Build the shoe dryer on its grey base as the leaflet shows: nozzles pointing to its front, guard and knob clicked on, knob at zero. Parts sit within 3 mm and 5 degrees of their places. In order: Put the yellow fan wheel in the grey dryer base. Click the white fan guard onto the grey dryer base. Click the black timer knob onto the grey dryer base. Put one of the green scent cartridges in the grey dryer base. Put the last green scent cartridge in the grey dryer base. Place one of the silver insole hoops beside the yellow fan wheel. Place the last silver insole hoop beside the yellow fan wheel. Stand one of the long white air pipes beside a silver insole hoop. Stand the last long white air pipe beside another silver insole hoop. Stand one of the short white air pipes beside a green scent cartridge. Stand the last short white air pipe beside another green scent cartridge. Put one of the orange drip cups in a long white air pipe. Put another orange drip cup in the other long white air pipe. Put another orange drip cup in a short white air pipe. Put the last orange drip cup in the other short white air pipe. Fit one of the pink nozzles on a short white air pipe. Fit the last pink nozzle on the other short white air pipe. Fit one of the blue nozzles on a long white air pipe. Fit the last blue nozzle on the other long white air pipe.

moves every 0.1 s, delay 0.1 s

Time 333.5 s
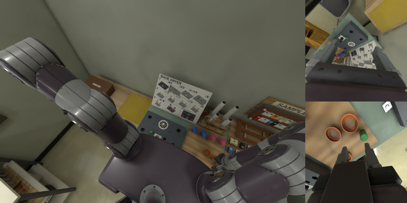C557 R605720268499600501550501413046e620594277 L429656331544590506486500599094e435546307

R514514493499507499500
R506510497
hold
hold
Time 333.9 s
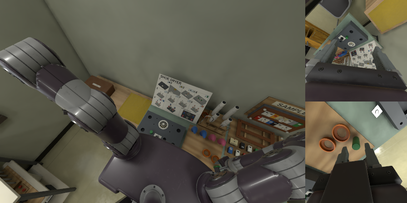C557 R610724265499600500542500409046e624599271 L429656331543590506486500599094e435546307

hold
R501507500
R501515500
R501516500
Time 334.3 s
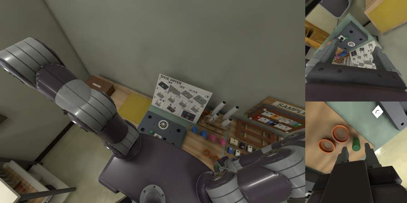C557 R610726266500600500542500409046e624600272 L429656331544590506486500599094e436546307

R501512499
R500506499
hold
hold
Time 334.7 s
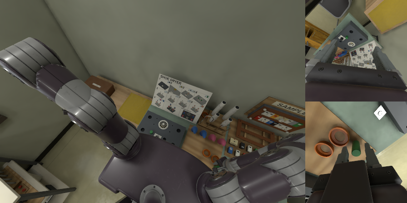C557 R610731265500600500542500409046e624605272 L429656331543590506486500599094e435546307

R500499500500500500460
R500500500500500500460
R500500500500500500472
hold
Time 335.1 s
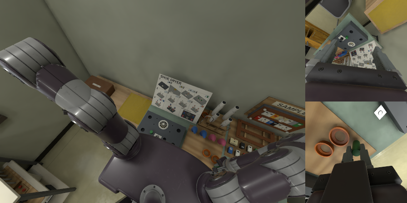C557 R610731266500600500542500409023e624605272 L429656331544590506486500599094e435546307

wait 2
R498489500
R495477502501499500500
R486474507501495500500
R475477512500492500500
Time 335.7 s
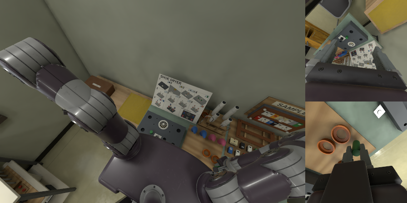C557 R609726266500600500543500410023e623601272 L429656331543590506486500599094e435546307

R466484518500488500500e476490537 Le501500500
R461490522500484501500
R460494522500483501500
R462496519501483501500
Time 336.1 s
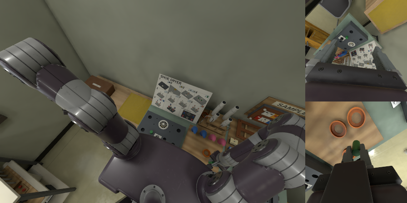C557 R596719273501600499558499419023e613595288 L429656331543590506486500599094e436546307

R463497518501482501500
R465497517501482501500
R465496517501482501500
R465496518501482501500
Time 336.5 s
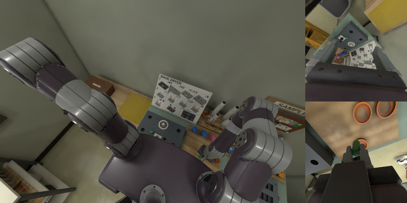C557 R580717282501600500577499437023e592595303 L429656331543590506486500599094e436546307

R464496519500482501500
R462496519500482501500
R460496520500482501500
R457496522500483501500
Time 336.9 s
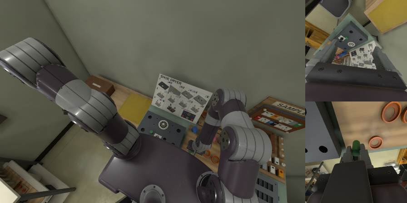C557 R565715290501600500591499459023e568592311 L429656331543590506486500599094e436546307

R455495523500484502500
R454495523500486502500
R455495524501489501500
R456495524501491501500
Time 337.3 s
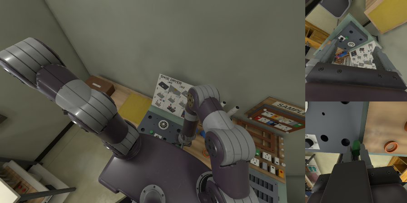C557 R546714300501600500598499482023e544587311 L429656331543590506486500599094e436546307

R459497521500492501500
R467501517500495501500
R478508512500497501500
R488512506
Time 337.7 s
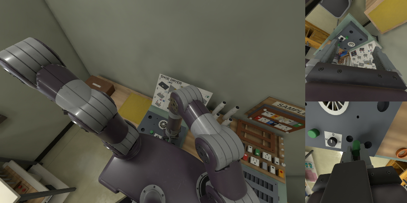C557 R529713309501600500600499493023e530586307 L429656331544590506486500599094e437546307

R496508502
hold
hold
hold
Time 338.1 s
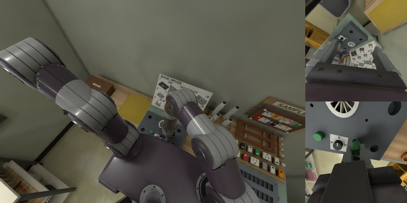C557 R525717311500600500600500494023e528589307 L429656331544590506486500599094e436546307

R500500500
R500501500
R500503499
R500504499
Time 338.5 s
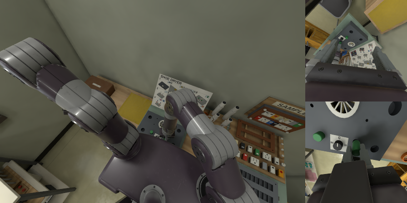C557 R525717311500600500600500494023e527590308 L429656331544590506486500599094e436546307

R500504499
R500504499
R500505499
R501505500
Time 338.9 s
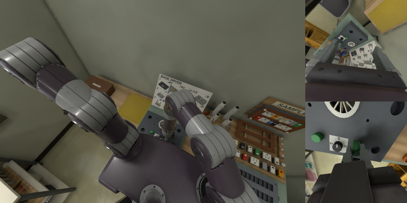C557 R525719311500600500600500494023e527592308 L429656331544590506486500599094e436546307

R501505500
R501505499
R501505499
R501505499
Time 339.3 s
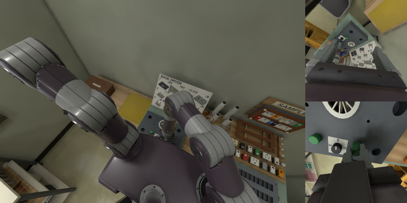C557 R525722311500600500600500494023e527594308 L429656331544590506486500599094e436546307

R500505500
R500505499
R501504499
R501505499
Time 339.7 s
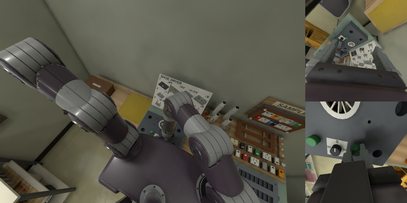C557 R525724311500600500600500494023e527597309 L429656331544590506486500599094e436546307

R500505500
R500505500
R501504499
hold
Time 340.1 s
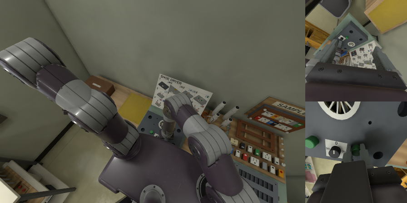C557 R525726311500600500600500494023e526599309 L429656331544590506486500599094e436546307

hold
hold
R501500500
hold
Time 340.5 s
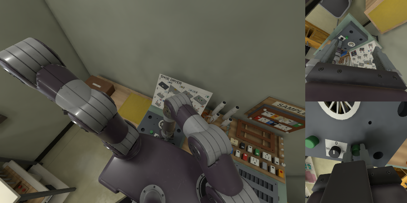C557 R525726311500600500600500495023e527599309 L429656331544590506486500599094e436546307

hold
hold
hold
hold
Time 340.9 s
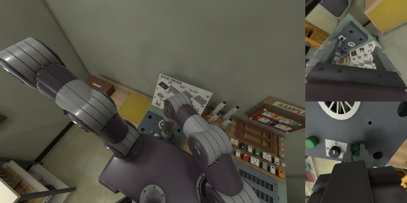C557 R525726311500600500600500495023e527599309 L429656331544590506486500599094e437546307

hold
hold
R501499499500500500526
hold
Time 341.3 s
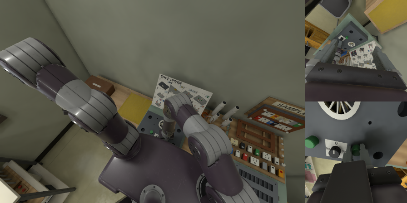C557 R525726311500600500600500494023e527599309 L429656331544590506486500599094e437546307

hold
hold
hold
hold
R503489501500499500500
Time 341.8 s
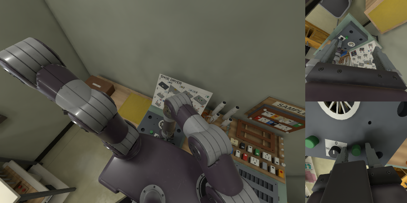C557 R525726311500600500600500494049e527599309 L429656331544590506486500599094e436546307

R508478502501497500500
R520470507501494500500
R532466511500490500492
R538465514500488500500
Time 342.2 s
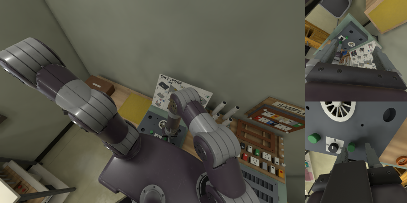C557 R531716313500600501600500501049e532591309 L429656331544590506486500599094e437546307

R541465515500487499500
R541466515499487499500
R540465516499486499500e536470490 Le498501500
R541465517500485500500
